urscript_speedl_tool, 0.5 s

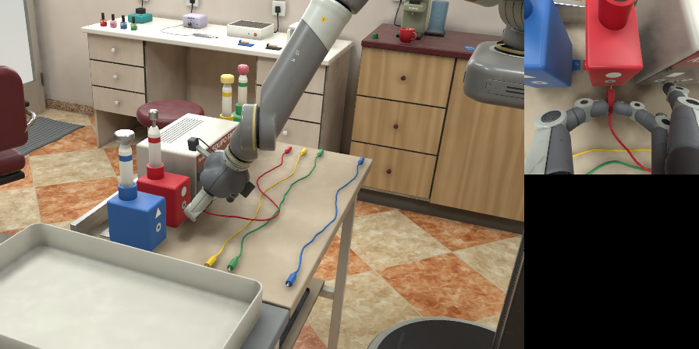R -109 605 1111, -44 83 34, 45 -13 88, 6, tips 0 -17 158, 30 95 176, 0 12 161, -30 95 176. Camera 651, 2 42 91, 100 -5 0

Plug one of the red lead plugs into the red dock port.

speedl(in_tool([0.016, -0.001, 0.008, -0.01, 0.00, 0.02]), a=5)
rq_move(255)
set_thumb([0.000, 0.000, 0.000])
set_index([0.000, 0.000, 0.000])
set_middle([0.000, -0.002, -0.002])
set_ring([0.000, 0.000, 0.000])
